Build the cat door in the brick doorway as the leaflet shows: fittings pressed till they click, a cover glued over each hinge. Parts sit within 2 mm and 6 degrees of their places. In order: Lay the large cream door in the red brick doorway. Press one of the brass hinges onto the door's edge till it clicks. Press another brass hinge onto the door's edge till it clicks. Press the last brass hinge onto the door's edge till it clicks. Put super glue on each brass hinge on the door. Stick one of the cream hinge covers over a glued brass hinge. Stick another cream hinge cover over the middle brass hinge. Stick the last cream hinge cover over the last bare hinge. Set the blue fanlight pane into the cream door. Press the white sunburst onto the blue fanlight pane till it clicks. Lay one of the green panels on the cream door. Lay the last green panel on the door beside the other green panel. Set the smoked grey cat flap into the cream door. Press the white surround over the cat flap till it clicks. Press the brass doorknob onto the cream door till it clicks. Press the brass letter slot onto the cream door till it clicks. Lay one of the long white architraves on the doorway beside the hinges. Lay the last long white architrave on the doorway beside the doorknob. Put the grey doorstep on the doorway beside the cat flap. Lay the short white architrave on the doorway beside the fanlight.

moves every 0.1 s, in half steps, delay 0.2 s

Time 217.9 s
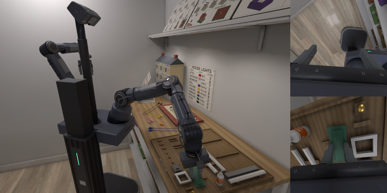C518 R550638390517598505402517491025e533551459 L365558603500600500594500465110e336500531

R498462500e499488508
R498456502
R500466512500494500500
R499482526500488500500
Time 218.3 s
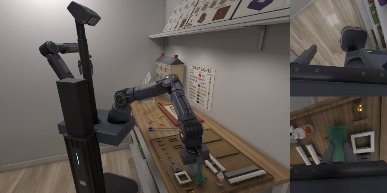C518 R550632390517598505402517491025e533549460 L365558603500600500594500465110e336500531

R504494544500478500500
R506498560500468502500
R507498570498464502500
R506498574498464502500
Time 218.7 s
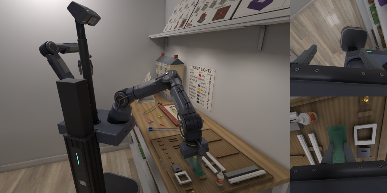C518 R551629397516598507404517479025e533544465 L365558603500600500594500465110e336500531

R506498574500462502500
R505498570500462502500
R505500570498462502500e498476547
R506500572498464502500
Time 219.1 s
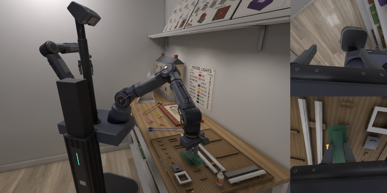C518 R552629413512599510414515452025e532537475 L365558603500600500594500465110e336500531

R506500572498464502500
R508498572500462502500
R508498572500462500500
R506498572498464500500
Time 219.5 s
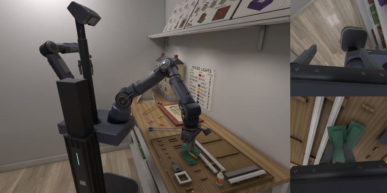C518 R554629431507599512433513427025e530529487 L365558603500600500594500465110e336500531

R505498570498464500500
R505500570498462502500
R507500570498462502500
R507498570500464500500e482482533
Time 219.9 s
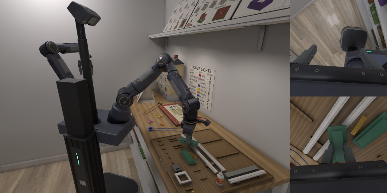C518 R556629446503599511457512410025e526523494 L365558603500600500594500465110e336500531

R505498568500464500500
R505500570498462500500
R508500572498462500500
R507498570498464500500
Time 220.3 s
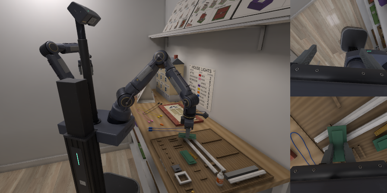C518 R558629460500599511481511402025e523520500 L365558603500600500594500465110e336500531

R507498570498464498500
R507500568500462498500
R507500570500462500500
R507500570498464500500
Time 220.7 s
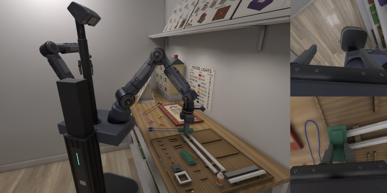C518 R560629478497600509513509401025e517515506 L365558603500600500594500465110e335500531

R508498572498462498500
R507498568500464498500e492496527
R507498568500464498500
R507500570498462498500
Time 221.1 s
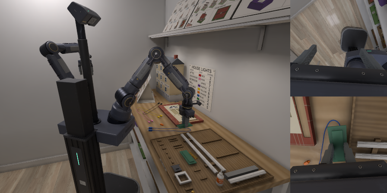C518 R562629493496600506540508409025e515514511 L365558603500600500594500465110e335500531

R507500570498462498500
R507500570500462498500
R507500568500464498500
R509498567500464498500
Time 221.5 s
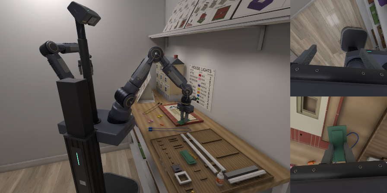C518 R563630507495600504562506422025e514514515 L365559603500600500594500465110e336500531

R508498572500462498500
R507498570500462498500
R507498568500462498500
R509498567500462498500
